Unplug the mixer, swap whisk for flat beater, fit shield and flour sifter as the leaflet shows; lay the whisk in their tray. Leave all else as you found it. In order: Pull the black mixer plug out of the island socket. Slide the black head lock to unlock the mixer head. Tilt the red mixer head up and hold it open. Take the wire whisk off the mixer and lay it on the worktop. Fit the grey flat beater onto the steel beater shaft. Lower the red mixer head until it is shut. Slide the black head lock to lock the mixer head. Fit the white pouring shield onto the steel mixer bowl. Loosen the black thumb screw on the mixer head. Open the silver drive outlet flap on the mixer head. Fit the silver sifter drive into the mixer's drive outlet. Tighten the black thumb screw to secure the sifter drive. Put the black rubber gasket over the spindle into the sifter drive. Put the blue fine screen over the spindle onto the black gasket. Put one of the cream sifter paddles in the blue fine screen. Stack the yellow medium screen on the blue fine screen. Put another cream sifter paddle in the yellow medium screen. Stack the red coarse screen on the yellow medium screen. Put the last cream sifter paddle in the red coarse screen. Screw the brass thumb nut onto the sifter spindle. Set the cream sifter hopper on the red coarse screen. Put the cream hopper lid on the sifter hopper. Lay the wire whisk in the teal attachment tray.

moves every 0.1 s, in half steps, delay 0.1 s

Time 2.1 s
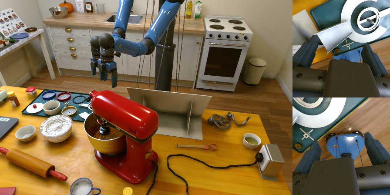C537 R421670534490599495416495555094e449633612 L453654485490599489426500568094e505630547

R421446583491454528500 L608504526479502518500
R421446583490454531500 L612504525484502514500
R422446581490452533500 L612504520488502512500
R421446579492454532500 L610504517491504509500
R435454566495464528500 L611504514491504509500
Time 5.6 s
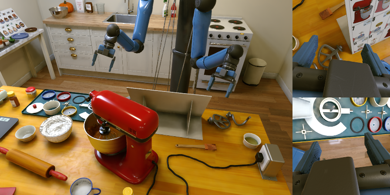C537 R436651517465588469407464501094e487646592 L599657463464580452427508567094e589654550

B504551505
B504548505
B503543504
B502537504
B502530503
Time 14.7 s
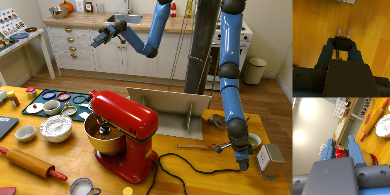C537 R432603500451513414452578540030e507651585 L610698387534594495484501401033e601626467

L499504498
L502502499500500500500
hold
L499500498
hold
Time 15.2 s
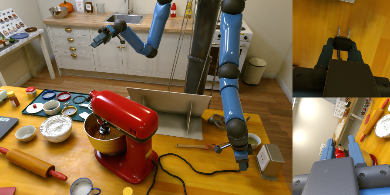C537 R432603500451514414452578540030e506650585 L609698387535594495484501401033e601625467

hold
hold
L500500500500500500500
hold
hold
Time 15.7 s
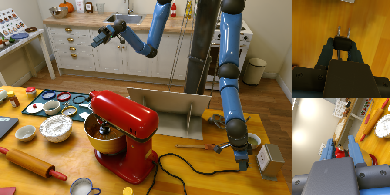C537 R432603500451514414452578540030e506650585 L609698387535593495484501401033e601625467

hold
hold
L499502498500500500537
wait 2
L500500500
hold
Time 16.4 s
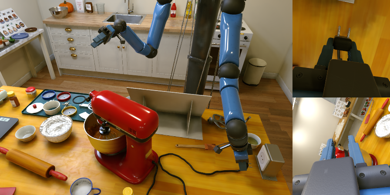C537 R432603500451514414452578540030e506650585 L609698387535593496484501401043e600625467

hold
hold
hold
L498488501499500503500
L494468501
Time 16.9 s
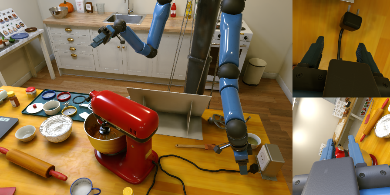C537 R432603500451514414452578540030e506650585 L609697387534594495484501401070e601626467

L492446506497500503500
L490428511494502507500
L495430528495504513500
L505448555493504518500
L511466574491506519500
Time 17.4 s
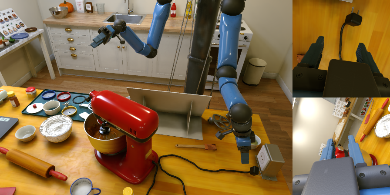C537 R431603500451514414452578540030e506650585 L607681393525596489482494402070e603636478

L516474589490508517500
L519478601490508517500
L517482606489506516500
L515482607490506513500
L513482608490506513500
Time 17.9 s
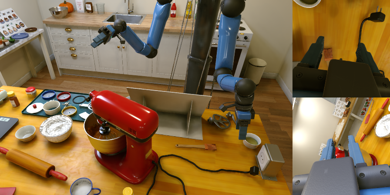C537 R432603500451514414452578540030e506650585 L611674420509597477477480405070e609650506

L514482605490506513500
L514482605490508513500
L511482603492506512500
L507486580495504509500
L506490552496502506500
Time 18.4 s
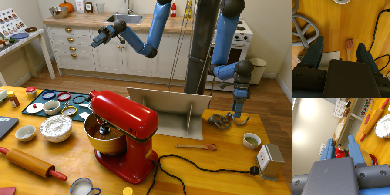C537 R432603500451513414452578540030e506650585 L614669447497595468474469409070e611654534

L502496525
L501500506
hold
hold
hold
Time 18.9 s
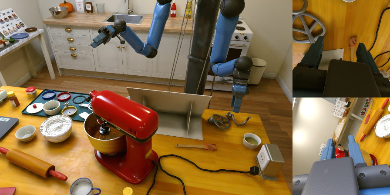C537 R432603500451514414452578540030e506650585 L614669450496594468475468409070e610654538

hold
hold
L499500503
hold
hold
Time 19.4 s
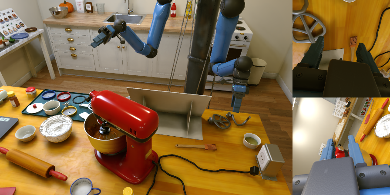C537 R432603500451514414452578540030e506650585 L614669450496595468475468409070e610654538

hold
hold
B500498502
B501492509
B502484520
B503476531
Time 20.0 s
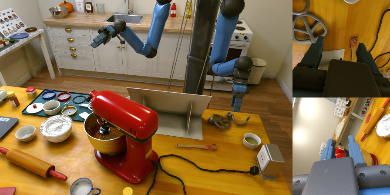C537 R432603497453514413451578538030e503650585 L616669453497595468477468408070e609654541

B505468540
B506461548
B507455556
B508450563
B510445570
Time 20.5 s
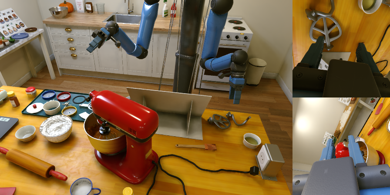C537 R431603480471514405445578528030e485650580 L620669473503594467495468406070e596654557

B511442574
B511440576
B511439577
B512439578
B511440577
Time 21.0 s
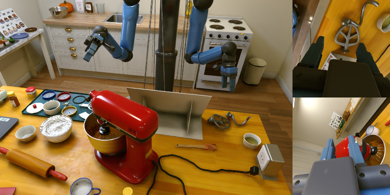C537 R436603455500513401439578511030e459650566 L619669502512594470523467408070e573654576

B510443573
B509446568
B509450563
B507455557
B506462548
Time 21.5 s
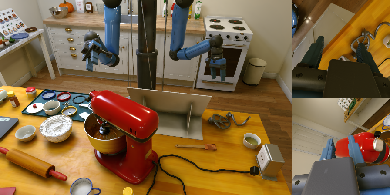C537 R446603435525514404438578495030e441650548 L611669526520594474545468417070e548654587

B505470539
B503477530
B501485519
B501493509
hold
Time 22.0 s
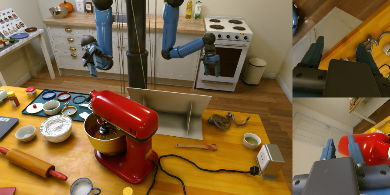C537 R451603428534514407439578489030e435650540 L607669535522594476553468422070e538654589

hold
hold
L500500500
hold
hold
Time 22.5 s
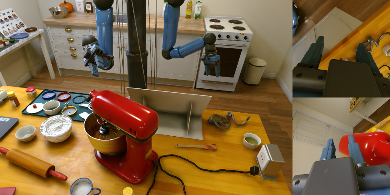C537 R452603428534514407439578489030e435650540 L608669535522595476553468422070e538654589

hold
hold
hold
R493516468517496503504 L477490473495510498495
R483536433534494507500 L453480442489522494500
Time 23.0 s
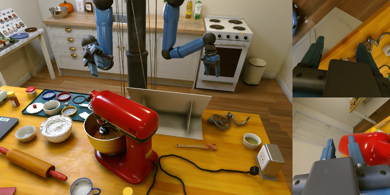C537 R451605425535519408438578492030e435649536 L606668533522594474551466421070e538654589

R477550409545492508500 L434474420485530491500
R473560400554490509500 L422470408483534492500
R479562409559488509500 L417466406482536493500
R493564424559486509500 L416464408479538492500
R510566448560486506500 L415462413477538493500
